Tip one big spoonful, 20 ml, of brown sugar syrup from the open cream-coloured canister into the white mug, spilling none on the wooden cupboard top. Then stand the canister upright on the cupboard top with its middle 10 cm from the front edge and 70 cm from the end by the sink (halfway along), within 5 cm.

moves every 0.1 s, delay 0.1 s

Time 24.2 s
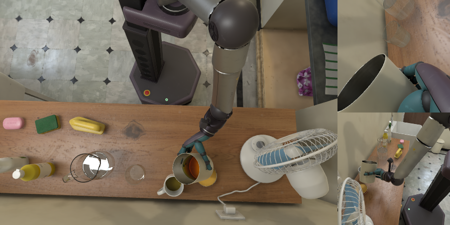C581 R517705230505520402413550506096t514485622i521607624m504601626r487601621l472597606e529602309

R459505546503514518500e511513498
R457505546503514518500e509514496
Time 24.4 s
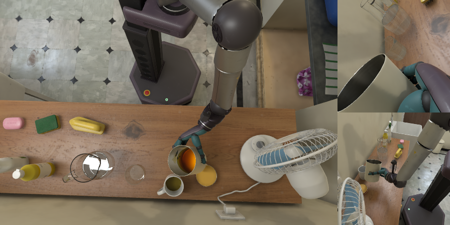C581 R509706238494522403409538515096t514485622i521607624m504601626r487601621l472597606e531604309

R453507547504515517500e506516494
R450508547504515516500e504518492
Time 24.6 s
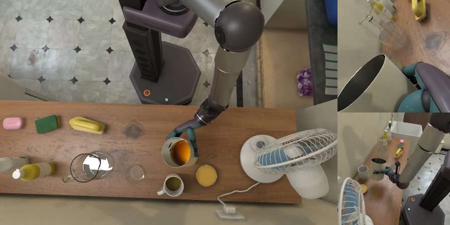C581 R502707245484522404407529522096t514485622i521607624m504601626r487601621l472597606e533606308

R448509547505516515500e501519491
R447510546505516514500e498522489
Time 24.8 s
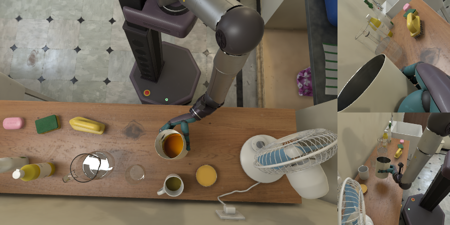C581 R496709251477523405407522528096t513485622i521607624m504601626r487601621l472597606e533608308

R446513544505516513500e494526486
R446515541505515512500e490530484
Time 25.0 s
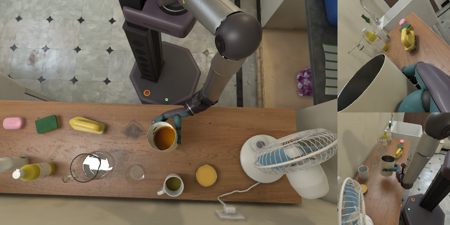C581 R488710258467523409408514537096t513485622i521607624m504601626r487601621l472597606e533611306

R450521537505515509500
R456525531504514506500
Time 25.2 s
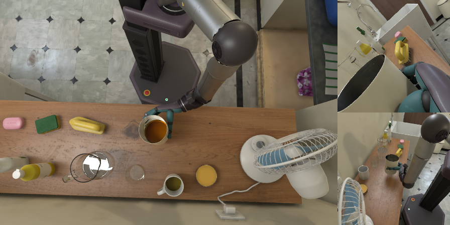C581 R479713264458523412411506545096t513485622i521607624m504601626r487601621l472597606e532615304

R468529522502511503500
R479531514501507502500
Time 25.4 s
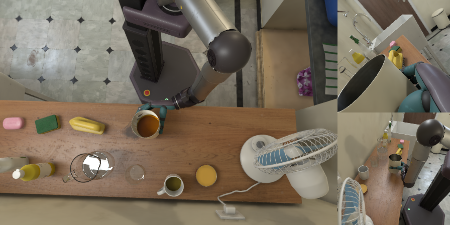C581 R471717270450523417414501552096t513485622i521607624m504601626r487601621l472597606e530621301

R489527508
R495521504e495523494
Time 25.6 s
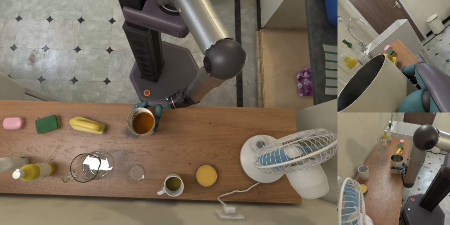C581 R466722272446523419417500556096t513485622i521607624m504601626r487601621l472597606e529626299

Re497512497
R500505502
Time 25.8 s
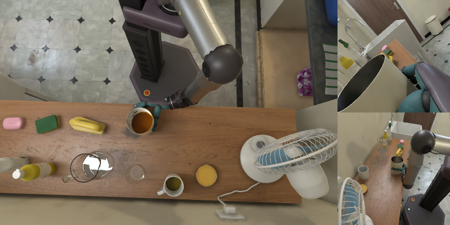C581 R465726273445523420418499557096t513485622i521607624m504601626r487601621l472597606e529631298

hold
hold
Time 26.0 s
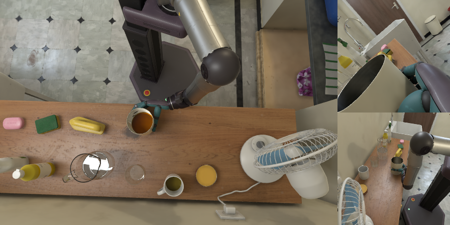C581 R465727273445523420418499557096t513485622i521607624m504601626r487601621l472597606e528632298

hold
hold
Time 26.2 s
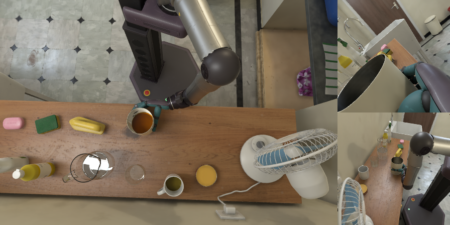C581 R465727273445523420418499557096t513485622i521607624m504601626r487601621l472597606e528632298

hold
R499499501t502533506i499482505m500491500r501496501
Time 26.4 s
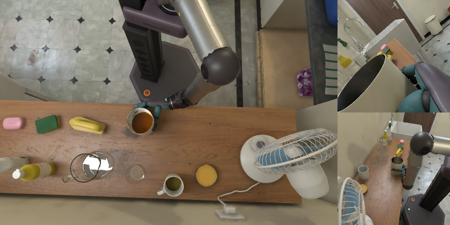C581 R465727273445523420418499557096t513485622i521607624m504601626r487601621l472597606e528632298

Rt500509503i500495502m500497500r500499500
Rt500499499i500502499m500501500r500501500l500501500
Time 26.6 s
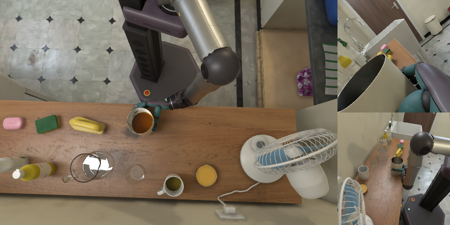C581 R465727273445523420418499557096t513485622i521607624m504601626r487601621l472597606e528632298

Rt500497498i500504498m500503500r500503500l500503499
Rt500496498i500505497m500506499r500503500l500505497
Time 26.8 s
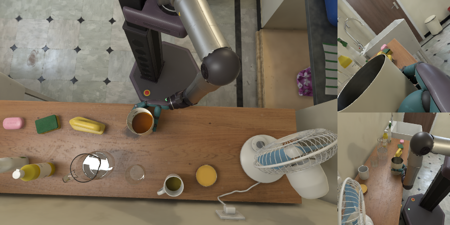C581 R465727273445523420418499557096t513482621i521608623m503602625r487602621l472598606e528632298

Rt502493495i500509494m501514493r501516493l501510494
Rt505492494m501515492r501513494l501514490
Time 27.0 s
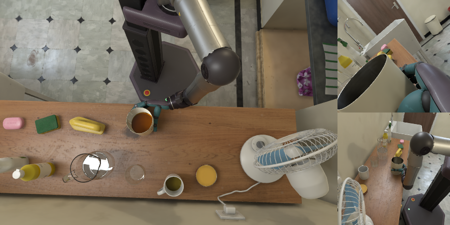C581 R465727273445523420418499557096t513479619i521611621m503606625r487605621l472600605e528632298

Rt501494495i500505497m501509495r501511494l500512492
Rt500499499i500501499r500503498
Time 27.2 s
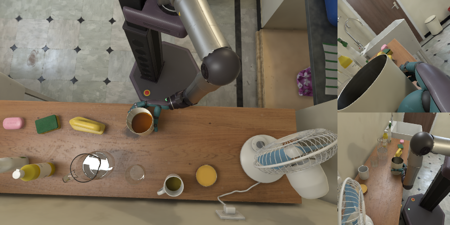C581 R465727273445523420418499557096t514474616i521616618m504615620r487615617l473607601e528632298

R500500501t499501501l499504497
Rt499504502l499503498
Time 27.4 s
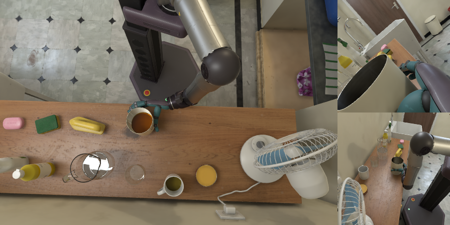C581 R465727273445523420418499557096t515472614i521618617m504618619r488617615l472612597e528632298

Rt500503501
Rl500501499
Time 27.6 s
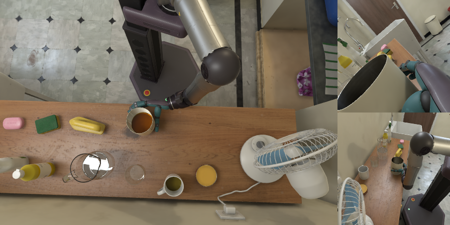C581 R465727273445523420418499557096t515474615i521617617m504618619r488618615l472614595e528632298

Rt501501501
R500499502
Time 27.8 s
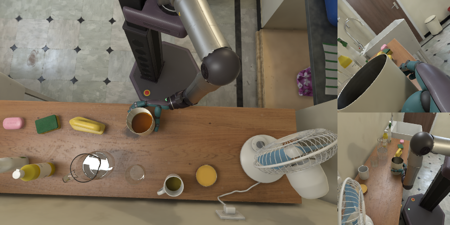C581 R465727273445523420418499557096t514476616i521617617m504618619r487618615l472614595e528632298

R503498507
R508497513
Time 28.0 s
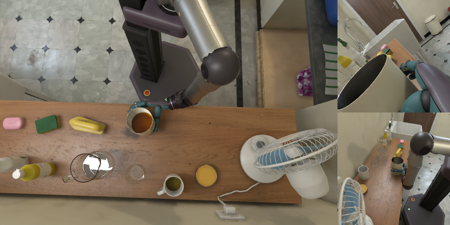C581 R465727273445523420418499557096t515476617i521617617m504618619r487618615l472613596e528632298

R515494522
R520491530e513491506
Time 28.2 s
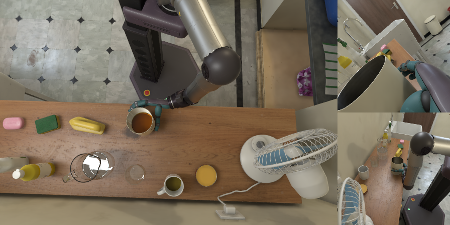C581 R466727275445523420418499557096t515477617i521617617m504618619r487618615l472613596e529632298

R526485537e516488509
R528480542e518482511
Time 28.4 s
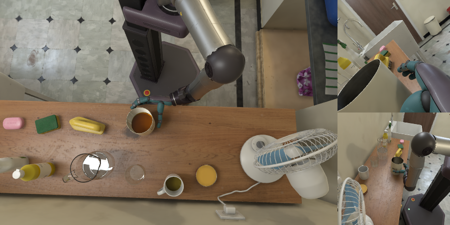C581 R469726279445523420418499557096t515477617i521617617m504618619r487618615l472613596e531631299

R530473544e519477514
R528468542
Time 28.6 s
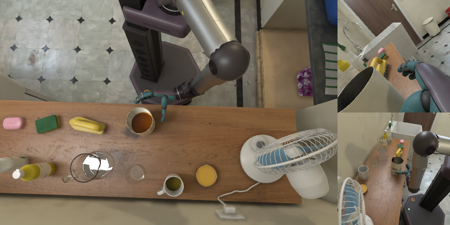C581 R474723285445523420418499557096t515477617i521617617m504618619r487618615l472613596e534629300

R524466537
R519466530
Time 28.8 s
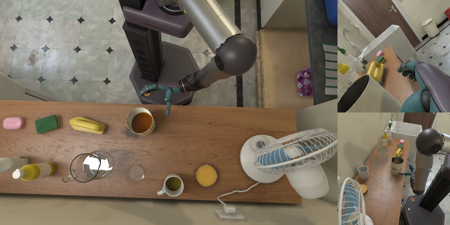C581 R478719292445524420418499557096t515477617i521617617m504618619r487618615l472613596e537624303

R514471522
R510477515
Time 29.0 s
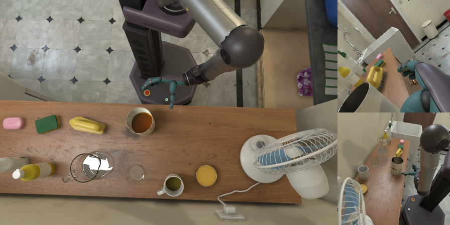C581 R482713297445524420418499557096t515477617i521617617m504618619r487618615l472613596e539619306

R505486509
hold
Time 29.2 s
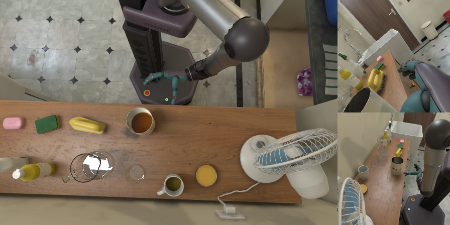C581 R484708300445523420418499557096t515477617i521617617m504618619r487618615l472613596e540614308

hold
R499499501
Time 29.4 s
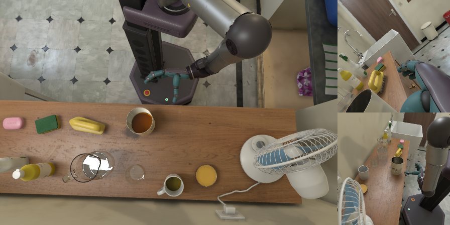C581 R485707301445523420418499557096t515477617i521617617m504618619r487618615l472613596e540614309

hold
hold
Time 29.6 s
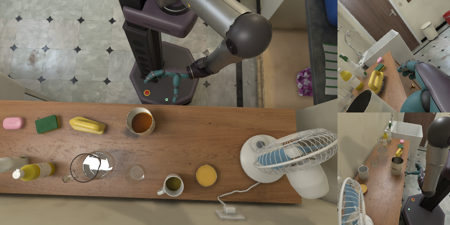C581 R485707301445523420418499557096t515477617i521617617m504618619r487618615l472613596e540614309

hold
hold
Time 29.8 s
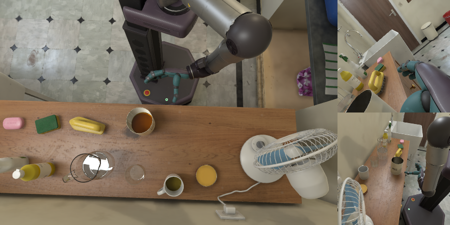C581 R485707301445523420418499557096t515477617i521617617m504618619r487618615l472613596e540614309

R499500500
hold
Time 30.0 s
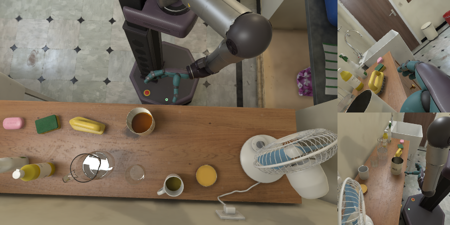C581 R485707301445523420418499557096t515477617i521617617m504618619r487618615l472613596e540614309

hold
hold
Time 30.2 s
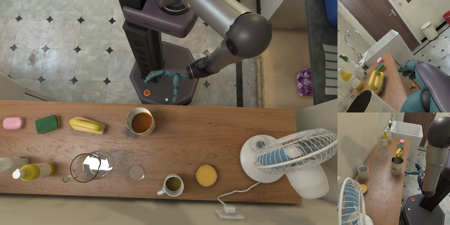C581 R485707301445523420418499557096t515477617i521617617m504618619r487618615l472613596e540614309

hold
hold
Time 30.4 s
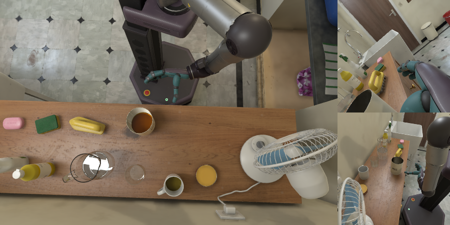C581 R484707301445523420418499557096t515477617i521617617m504618619r487618615l472613596e540614309

hold
hold
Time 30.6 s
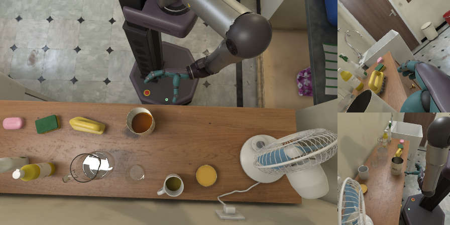C581 R484707301445523420418499557096t515477617i521617617m504618619r487618615l472613596e540614309

hold
hold
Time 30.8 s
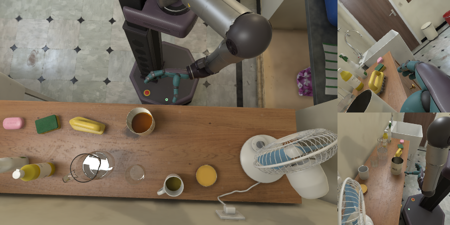C581 R484707301445523420418499557096t515477617i521617617m504618619r487618615l472613596e540614309

hold
hold
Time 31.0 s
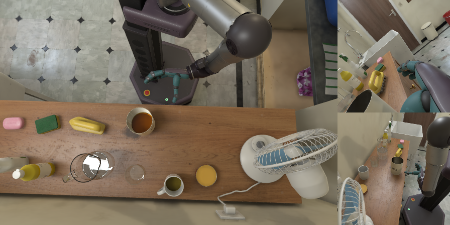C581 R484707301445523420418499557096t515477617i521617617m504618619r487618615l472613596e540614309

hold
hold
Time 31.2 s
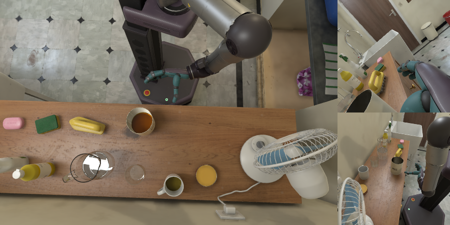C581 R484707301445523420418499557096t515477617i521617617m504618619r487618615l472613596e540614309

hold
hold
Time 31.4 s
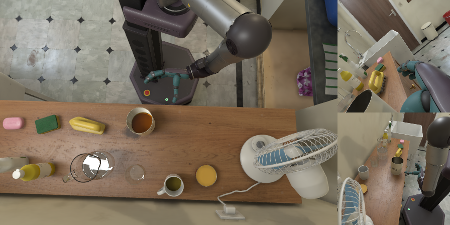C581 R484707301445523420418499557096t515477617i521617617m504618619r487618615l472613596e540614309

hold
hold
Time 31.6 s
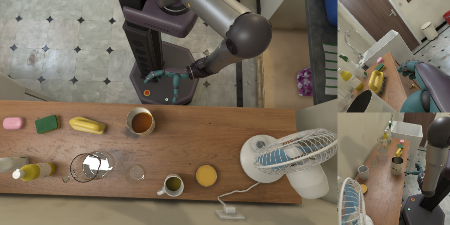C581 R484707301445523420418499557096t515477617i521617617m504618619r487618615l472613596e540614309

done
